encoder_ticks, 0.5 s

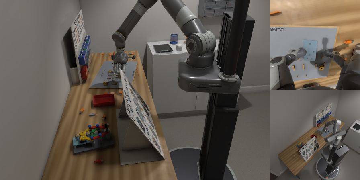R joints 49 48 25 100 -31 48 -120, 542 -246 911, -1 13 -99, -1 99 13, 53, tips 0 -39 162, 30 124 157, 0 37 164, -30 122 159. Torso joints 850. Base. Camera 213 1144 1611, 15 -86 -50, -99 -15 -4
2608,2590,2330,3186,1701,2590,682,53,0,-39,162,30,124,157,0,37,164,-30,122,159,850,0,0,2048

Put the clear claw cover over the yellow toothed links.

2618,2591,2328,3184,1702,2591,676,53,0,-39,162,30,125,157,0,37,164,-30,125,157,850,1,0,2054
